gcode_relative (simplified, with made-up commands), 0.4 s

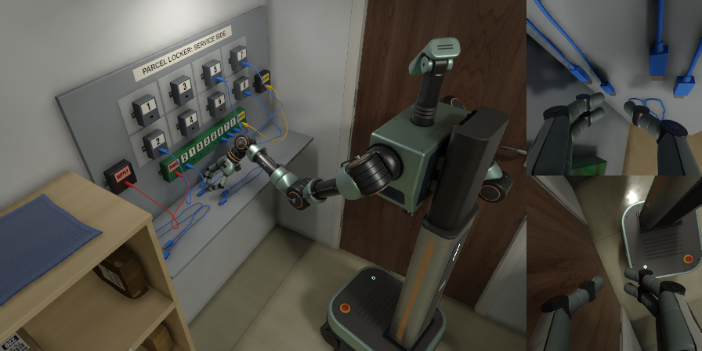R 100 -258 664, -25 -4 -97, 14 99 -8, 27, tips 0 -23 145, 12 22 147, -12 21 146. L 695 394 871, 33 64 -70, -94 25 -22, 26, tips 0 22 145, 12 -22 147, -12 -21 146. Base. Camera -345 1012 1849, 59 -52 -62, -69 -72 -5

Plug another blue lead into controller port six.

T1 G91 G1 X0.0 Y0.0 Z0.0 A0.0 B0.0 C0.0 S26.6
T2 G91 G1 X20.6 Y8.0 Z-5.9 A-1.0 B-1.8 C3.4 S26.5
